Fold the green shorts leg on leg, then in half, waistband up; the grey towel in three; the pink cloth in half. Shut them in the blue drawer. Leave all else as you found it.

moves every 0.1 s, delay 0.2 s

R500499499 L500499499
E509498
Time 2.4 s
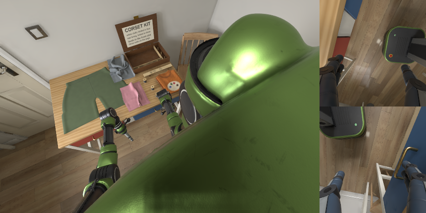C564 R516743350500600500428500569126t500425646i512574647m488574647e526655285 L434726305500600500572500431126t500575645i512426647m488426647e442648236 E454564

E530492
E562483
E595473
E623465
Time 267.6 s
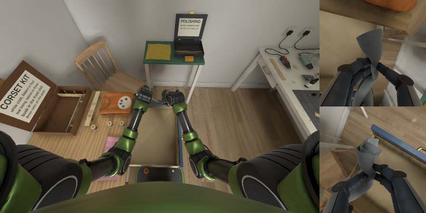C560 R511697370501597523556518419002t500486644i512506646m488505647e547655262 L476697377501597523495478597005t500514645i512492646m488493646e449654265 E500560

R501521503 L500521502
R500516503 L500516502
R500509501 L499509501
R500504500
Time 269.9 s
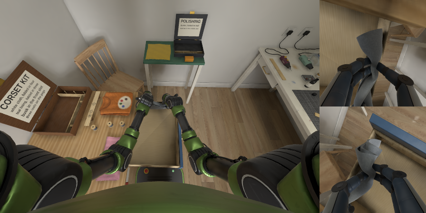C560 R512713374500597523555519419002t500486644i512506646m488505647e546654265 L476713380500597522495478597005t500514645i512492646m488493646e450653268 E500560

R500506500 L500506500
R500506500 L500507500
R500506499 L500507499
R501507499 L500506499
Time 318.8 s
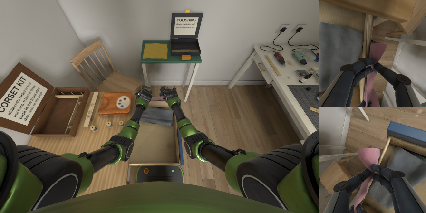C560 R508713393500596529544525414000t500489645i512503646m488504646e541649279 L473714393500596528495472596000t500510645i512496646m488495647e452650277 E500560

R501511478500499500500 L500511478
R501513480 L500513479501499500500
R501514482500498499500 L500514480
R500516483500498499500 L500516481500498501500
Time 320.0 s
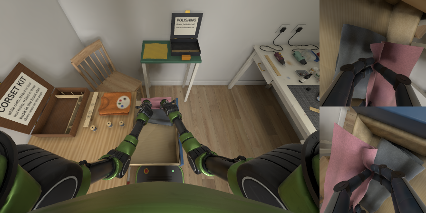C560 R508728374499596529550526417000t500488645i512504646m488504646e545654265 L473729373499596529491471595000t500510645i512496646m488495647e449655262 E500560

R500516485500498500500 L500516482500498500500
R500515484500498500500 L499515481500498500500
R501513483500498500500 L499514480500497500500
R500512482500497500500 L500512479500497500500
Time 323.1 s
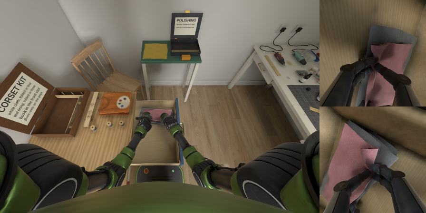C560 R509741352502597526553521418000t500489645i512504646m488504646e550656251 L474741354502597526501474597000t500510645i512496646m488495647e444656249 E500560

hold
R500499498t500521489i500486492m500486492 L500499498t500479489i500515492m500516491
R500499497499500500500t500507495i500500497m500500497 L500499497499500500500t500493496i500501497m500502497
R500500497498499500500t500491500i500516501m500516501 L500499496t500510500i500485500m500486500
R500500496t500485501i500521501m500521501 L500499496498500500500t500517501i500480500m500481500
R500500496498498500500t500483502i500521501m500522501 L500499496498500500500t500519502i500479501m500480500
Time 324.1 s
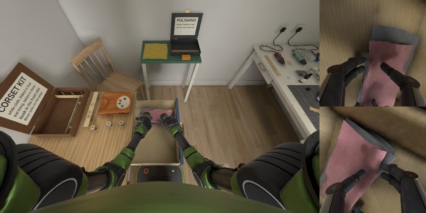C560 R509741350501597523554519418035t500473645i512525646m488526646e550656250 L474741353502597524501476597036t500527646i512474647m488474646e444656249 E500560

R500500495498499500500 L500499495498500500500
R499500496498499500500 L500500495498500500500
R499499496498498500500 L500500495498499500500
R500499497 L500500495
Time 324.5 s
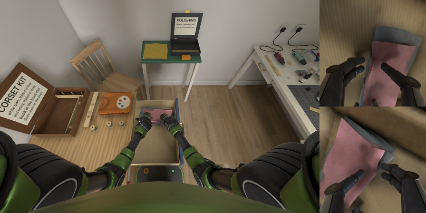C560 R509741349501598521556517419036t500473645i512526646m488526646e550656250 L474741351501598521501479598036t500527645i512474646m488474647e444656248 E500560

R500499497498499500500 L500499496499500500500
R500500495 L500499494499500500500
R500499492499499500500 L500499492
R500499487499498499500 L500499487499499500500
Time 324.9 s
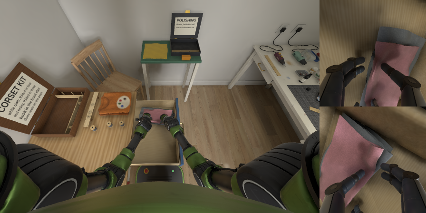C560 R509741348501598520557516419036t500473645i512526646m488526646e550656250 L474741350501598520500480598035t500527645i512474646m488475646e444657247 E500560

R500499483499498499500 L499499483498499500500
R500499481498497500500 L499499481
R500499481498497500500 L499499480498499500500
R499499481498497500500 L500499480
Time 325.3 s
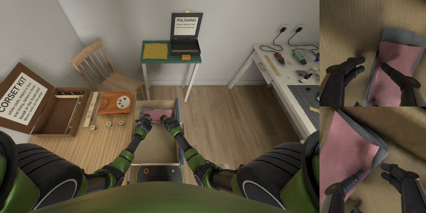C560 R509741345501598518558514420036t500473645i512526646m488526646e551657247 L474741346501598518499482598035t500527645i512474646m488475646e443657245 E500560

R499498482 L500498480498499500500
R499496482498498500500 L500496481
R499492484499497500500 L499492482498499500500
R500488485499497500500 L499489483
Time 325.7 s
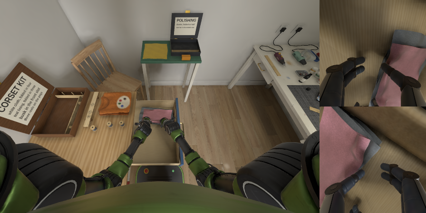C560 R508741339501599516561512422036t500473645i512526646m488526646e553657243 L473741340501599516498484599035t500527645i512474646m488475646e441656240 E500560

R500485487499498500500 L500485486499499500500
R500483490499498500500 L500483489
R499482494 L500481493499499500500
R499481497500498500500 L500481496
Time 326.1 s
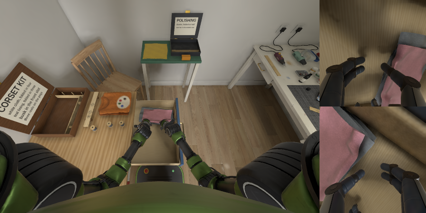C560 R508738334500599515563511423036t500473645i512526646m488526646e556656239 L473738335501599514497486599035t500527645i512474646m488475646e438656235 E500560

R500480498 L500480498500499500500
R500480499500498500500 L500480499500499500500
R500479499 L500479499
R500479500 L500479499
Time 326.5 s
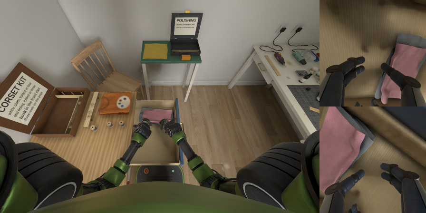C560 R508731332500599514565511425036t500473645i512526646m488526646e557656236 L473731333501599514496486599035t500527645i512474646m488475646e437656233 E500560

R500479500500499500500 L500480498
R500480500 L500480498500499500500
R500480499 L500480499
R500480499 L500479500
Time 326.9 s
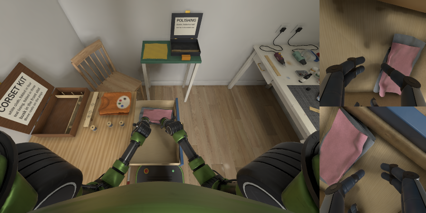C560 R508724332500599514566511425036t500473645i512526646m488526646e558656235 L473724332501599514496486599035t500527645i512474646m488475646e436655231 E500560

R501480499 L500480500
R501483500500499499500 L500483499
R500486500 L500487499
L500492499
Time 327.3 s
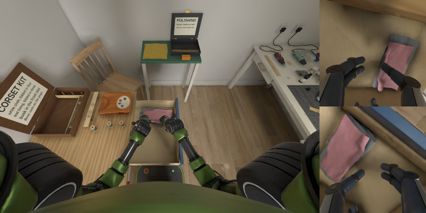C560 R508718332500599514566511426036t500473645i512526646m488526646e558656234 L473718332501599514495486599035t500527645i512474646m488475646e435655231 E500560

R500496500500500500500
R500499499
hold
hold
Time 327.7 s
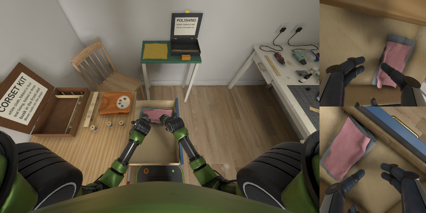C560 R508714332500599514567510426036t500473645i512526646m488526646e558656234 L473714332501599514495486599035t500527645i512474646m488475646e435655230 E500560

R500491499t500491500i500509500m500509500 L500491500t500509500i500491500m500491500
R501482500t500485500i500515500m500515500 L501482500t500515500i500485500m500485500
R503469503500501500500 L502469503
R504461506499501500500 L503461505
R506455511499502500500 L505455509499500500500
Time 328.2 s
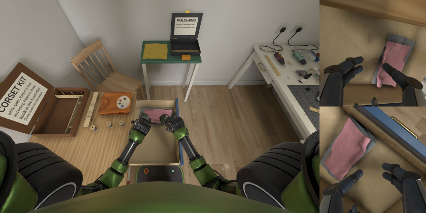C560 R508712332500599514567510426048t500467645i512532647m488532646e558656234 L473712333501599514495486599048t500533645i512468646m488468647e435655230 E500560

R509455514498503501500 L507455513
R512457520498504501500 L509457518498500501500
R515461524498505500500 L511461522498499501500
R517466529498506500500 L513466526497499500500
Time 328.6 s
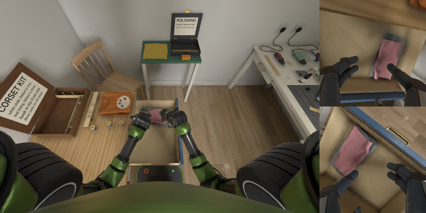C560 R510698336500599513565510425065t500459645i512540646m488540646e556656237 L475698335501599513495487599065t500541645i512460646m488460646e437656234 E500560

R520471532497506500500 L514470530497499500500
R522475535497507500500 L515475533497499500500
R523478537497507500500 L516478534497499500500
R524482539497508500500 L517483535497499500500
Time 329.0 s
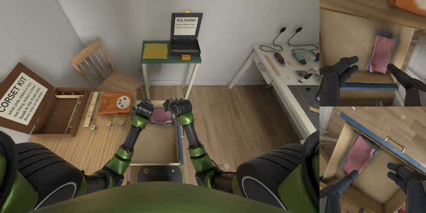C560 R515688343500599511561508421065t500459645i512540646m488541646e552657246 L478688342500599511494489599065t500542645i512460646m488460646e443657246 E500560

R524486540497508500500 L517486536497500500500
R524488540497508500500 L518488537497500500500
R524490540496508500500 L518489537497499500500
R525492541496508501500 L518491537497499500500
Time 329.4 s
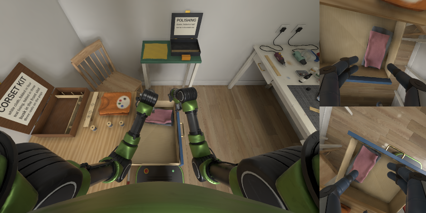C560 R524680358500600506553505415065t500459645i512540646m488541646e549655260 L484680356500600506493494600065t500542645i512460646m488460646e450655261 E500560

R524493540497508501500 L517493536497499500500
R521495534498507500500 L515495531497499500500
R516497526499505500500 L512497524
R510498515499503500500 L507498514499500500500
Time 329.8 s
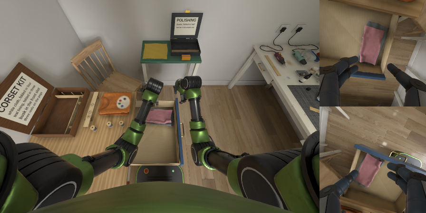C560 R532678371500600501545501411065t500459645i512540646m488540646e549651274 L490677368500600502492498600065t500542645i512460646m488460646e457650275 E500560

hold
hold
hold
hold
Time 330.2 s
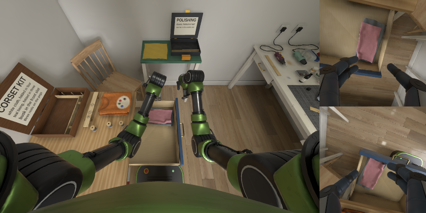C560 R536677378499600499541500409065t500459645i512540646m488540646e550649280 L493677374499600500492500600065t500542645i512460646m488460646e460647282 E500560

hold
B500500501
B499499507
B497498515
B495497523
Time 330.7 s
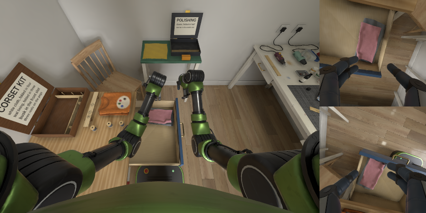C560 R536677378499600500540500409065t500459645i512540646m488540646e550649281 L493677375499600500492500600065t500542645i512460646m488460646e460647282 E500560

B493497530
B492496538
B490494545
B489493552
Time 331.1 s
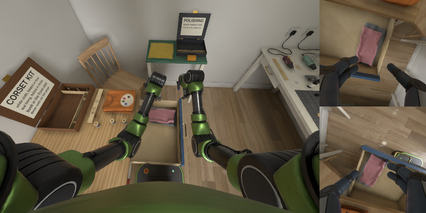C560 R536677378499600500540500409065t500459645i512540646m488540646e550649280 L493677374499600500492500600065t500542645i512460646m488460646e460647282 E500560

B488493558
B487492563
B486491568
B485491573
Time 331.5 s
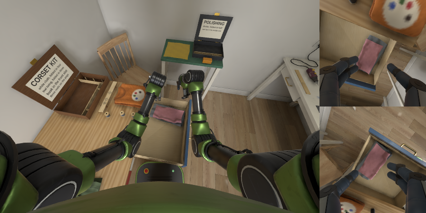C560 R536677378499600500540500409065t500459645i512540646m488540646e550649281 L493677375499600500492500600065t500542645i512460646m488460646e460647282 E500560

B484490577
B484490580
B484489582
B483489583
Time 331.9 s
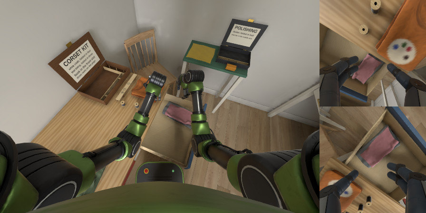C560 R536677378499600499540500409065t500459645i512540646m488540646e550649280 L493677375500600500492500600065t500542645i512460646m488460646e460647282 E500560

B482489584
B483489584
B483489584
B483489582
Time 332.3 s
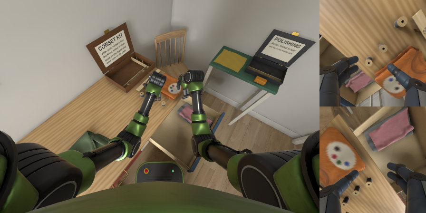C560 R536677378500600499540500409065t500459645i512540646m488540646e550649280 L493677375500600500492500600065t500542645i512460646m488460646e460647282 E500560

B484490580
B485490577
B485491573
B486491568
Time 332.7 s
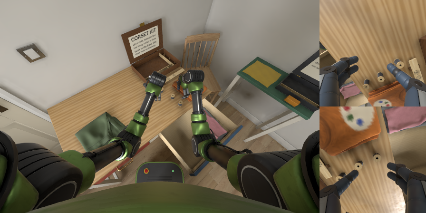C560 R536677378500600499540500409065t500459645i512540646m488540646e550649281 L493677375500600500492500600065t500542645i512460646m488460646e460647282 E500560

B487492563
B488493558
B489494552
B490494546
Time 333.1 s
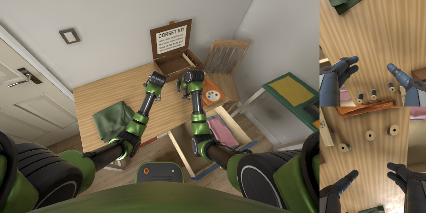C560 R536677378500600500540500409065t500459645i512540646m488540646e550649281 L493677375500600500492500600065t500542645i512460646m488460646e460647282 E500560

B492495539
B494496531
B495497523
B497498515
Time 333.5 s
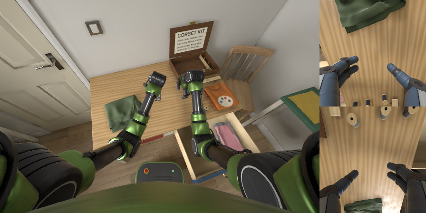C560 R536677379500600500540500409065t500459645i512540646m488540646e550649281 L493677375500600500492500600065t500542645i512460646m488460646e460647282 E500560

B499500508
B500505506
B500517512
B501531523
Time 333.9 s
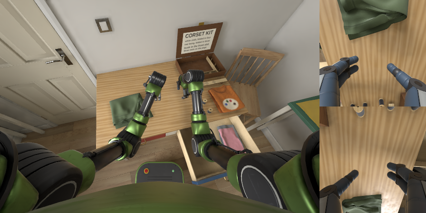C560 R536677379499600500540500409065t500459645i512540646m488540646e550649281 L493677375499600500492500600065t500542645i512460646m488460646e460647282 E500560

B501544533
B501554540
B501560544
B501560545
